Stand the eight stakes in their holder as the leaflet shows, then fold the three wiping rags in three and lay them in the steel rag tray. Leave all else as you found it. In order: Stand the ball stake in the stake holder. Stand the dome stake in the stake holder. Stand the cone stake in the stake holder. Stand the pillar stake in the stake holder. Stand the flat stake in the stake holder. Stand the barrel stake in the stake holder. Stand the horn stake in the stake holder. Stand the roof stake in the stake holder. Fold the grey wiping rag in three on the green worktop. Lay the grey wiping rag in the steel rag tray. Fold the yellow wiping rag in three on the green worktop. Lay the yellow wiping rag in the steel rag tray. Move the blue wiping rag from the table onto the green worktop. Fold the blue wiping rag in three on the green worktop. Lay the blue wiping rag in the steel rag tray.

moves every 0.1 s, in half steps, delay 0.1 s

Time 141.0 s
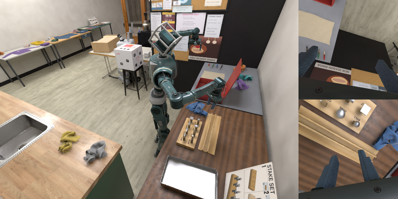C537 R605678461497599510455490589038e541636427 L613636646515591538407500537110e557607679

R528494608496430491500e575482529
R518496601496434493500e567482531
R512498590495440495500e559480531
R505500579495446497500e553480532
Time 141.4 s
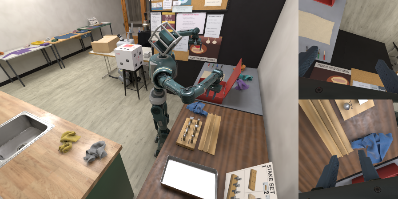C537 R610677483498600505418496558038e554633432 L613635646515591538407500537110e557606679

R502500567497454497500e542484529
R499500556497462497500e532488523
R496500542498470499500e525492519
R497502532498478500500e520494516
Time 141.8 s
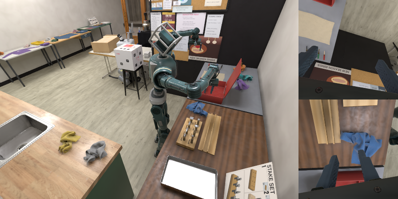C537 R611677498500600501403499525038e564629439 L613636646515591538407499537110e557606679

R498502519498488500500e513494511
R498500509500494498500
hold
hold
